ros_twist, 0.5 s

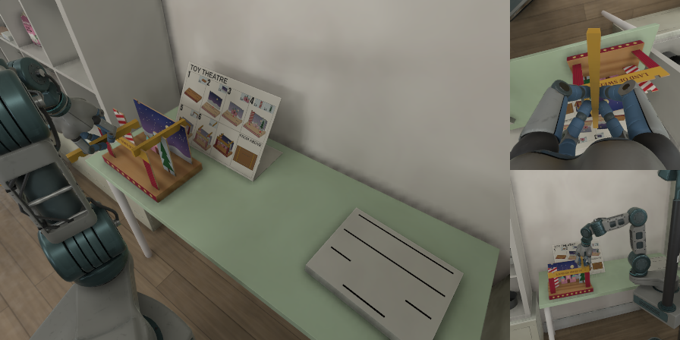R 478 332 277, 42 -3 -91, 88 26 40, 20, tips 0 -20 156, 20 0 156, 0 20 157, -19 0 157. Base. Camera 2 -286 809, 67 23 -71, 33 -94 0

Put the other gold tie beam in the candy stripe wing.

twist: {linear: {x: 0.000, y: 0.000, z: 0.000}, angular: {x: 0.00, y: 0.00, z: 0.00}}
gripper: {position: 0.005}
thumb: {thumb_x: 0.000, thumb_y: 0.000, thumb_z: 0.000}
index: {index_x: 0.000, index_y: 0.000, index_z: 0.000}
middle: {middle_x: 0.000, middle_y: 0.000, middle_z: 0.000}
ring: {ring_x: 0.000, ring_y: 0.000, ring_z: 0.000}
cmd_vel: {linear: {x: 0.195, y: 0.000}, angular: {z: -0.003}}
